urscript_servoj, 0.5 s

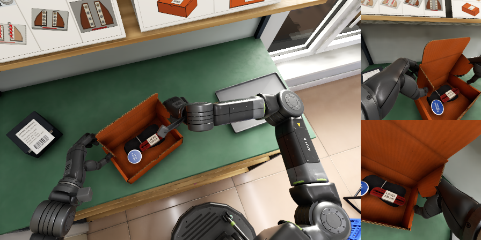R joints 96 34 -69 106 58 -95 72, 556 -107 941, 0 9 -100, 99 -11 -1, 35, tips 16 25 124, 20 76 126, 4 73 125, -13 73 122, -28 75 109. L joints 100 59 -79 107 88 -34 50, 576 123 1014, 12 -70 -71, -94 15 -30, 42, tips 14 -20 124, 21 -79 125, 4 -76 125, -12 -71 122, -27 -73 109. Torso joints 177. Base. Camera 308 65 1652, 29 -26 -92, -61 -79 3
servoj([1.6789, 0.5999, -1.2035, 1.8533, 1.0108, -1.6517, 1.2640]) # right
rq_move(163) # right
set_thumb([0.016, 0.025, 0.124]) # right
set_index([0.020, 0.076, 0.126]) # right
set_middle([0.004, 0.073, 0.125]) # right
set_ring([-0.013, 0.073, 0.122]) # right
set_little([-0.028, 0.075, 0.109]) # right
servoj([1.7497, 1.0265, -1.3735, 1.8615, 1.5279, -0.5872, 0.8724]) # left
rq_move(143) # left
set_thumb([0.014, -0.020, 0.124]) # left
set_index([0.021, -0.079, 0.125]) # left
set_middle([0.004, -0.076, 0.125]) # left
set_ring([-0.012, -0.071, 0.122]) # left
set_little([-0.027, -0.073, 0.109]) # left
set_torso([0.177])
set_base([0.000, 0.000, 0.0000])

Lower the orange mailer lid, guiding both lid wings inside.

servoj([1.6790, 0.5937, -1.1963, 1.8117, 1.0610, -1.6436, 1.1960]) # right
rq_move(147) # right
set_thumb([0.015, 0.018, 0.124]) # right
set_index([0.021, 0.076, 0.125]) # right
set_middle([0.004, 0.075, 0.125]) # right
set_ring([-0.013, 0.076, 0.122]) # right
set_little([-0.028, 0.077, 0.109]) # right
servoj([1.7472, 1.0274, -1.3753, 1.8645, 1.5221, -0.5842, 0.8774]) # left
rq_move(149) # left
set_thumb([0.015, -0.020, 0.125]) # left
set_index([0.021, -0.077, 0.125]) # left
set_middle([0.004, -0.075, 0.125]) # left
set_base([0.000, 0.000, 0.0002])
